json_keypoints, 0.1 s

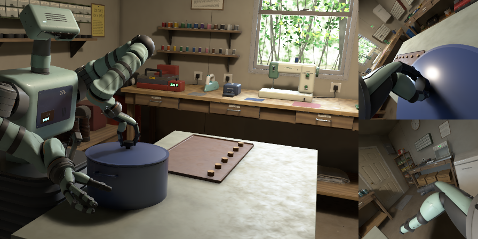R 555 -425 208, 92 18 -34, 19 -98 0, 81, tips 13 -10 103, 20 86 105, 5 88 105. L 377 37 187, 0 0 -100, -59 -81 0, 29, tips 13 -18 105, 21 -60 106, 5 -59 105. Base. Camera 979 -1097 571, -34 91 -23, 93 35 5
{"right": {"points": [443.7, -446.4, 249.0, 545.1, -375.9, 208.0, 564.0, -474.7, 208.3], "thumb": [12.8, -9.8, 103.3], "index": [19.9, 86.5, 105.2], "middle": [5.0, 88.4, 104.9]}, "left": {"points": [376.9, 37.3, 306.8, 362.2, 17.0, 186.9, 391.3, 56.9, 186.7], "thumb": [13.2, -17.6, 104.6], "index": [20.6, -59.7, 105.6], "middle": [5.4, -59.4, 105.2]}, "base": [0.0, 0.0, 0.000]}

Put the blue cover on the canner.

{"right": {"points": [444.1, -446.7, 248.7, 545.4, -376.2, 207.7, 564.3, -475.0, 207.9], "thumb": [12.9, -10.7, 103.2], "index": [19.9, 88.0, 104.9]}, "left": {"points": [376.0, 37.0, 302.6, 365.4, 22.7, 182.7, 385.9, 50.7, 182.6], "thumb": [16.8, -47.3, 94.6], "index": [18.0, -43.4, 100.9], "middle": [4.8, -46.0, 100.0]}, "base": [0.0, -0.1, 0.000]}
